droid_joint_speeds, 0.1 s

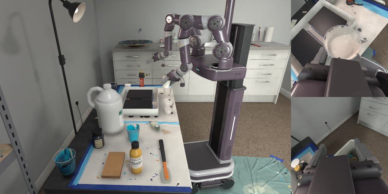R joints 50 28 44 109 0 -63 0, 358 -548 212, 57 -68 -46, -77 -64 0, 86. L joints -35 20 56 113 -15 -55 -26, 332 -60 158, 45 -57 -69, -89 -35 -29, 61. Torso joints 766. Base. Camera 682 1255 648, -13 -90 -41, -99 15 -2

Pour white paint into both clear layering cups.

[0.00, 0.00, 0.00, 0.00, 0.00, 0.00, 0.00, 0.08, -0.72, 0.16, -0.18, -0.32, 0.45, 0.28, 0.12, 0.37, 0.000, 0.000, 0.000, 0.00]
